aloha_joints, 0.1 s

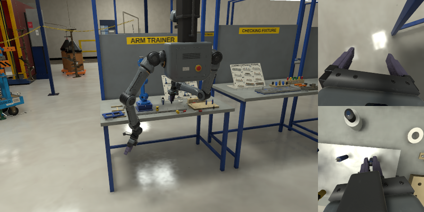R joints 11 -2 -25 92 3 -84 7, 528 -60 820, 32 8 -94, 26 -97 1, 13. L joints -13 41 -47 69 -6 -54 -60, 133 465 519, -8 46 -88, 87 -40 -28, 94. Torso joints 451. Base. Camera -1516 616 1456, 92 -24 -31, -26 -97 -2
[-0.224, 0.710, -0.817, 1.202, -0.112, -0.949, -1.041, 1.00, 0.199, -0.029, -0.428, 1.602, 0.055, -1.466, 0.118, 0.14, 0.451, 0.000, 0.000, 0.000]

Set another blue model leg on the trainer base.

[-0.224, 0.710, -0.817, 1.202, -0.111, -0.950, -1.041, 1.00, 0.192, -0.027, -0.427, 1.590, 0.054, -1.447, 0.117, 0.01, 0.451, 0.000, 0.000, 0.000]
